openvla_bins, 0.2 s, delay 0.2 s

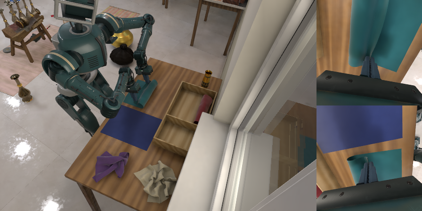R -149 -42 1428, 21 72 66, -90 -12 42, 2. L -76 -169 1543, 22 72 66, -89 -12 43, 2. Base. Camera 1102, 6 -65 -76

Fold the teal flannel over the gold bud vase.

128 128 128 128 128 128 37 128 128 128 128 128 128 37 128 128 128
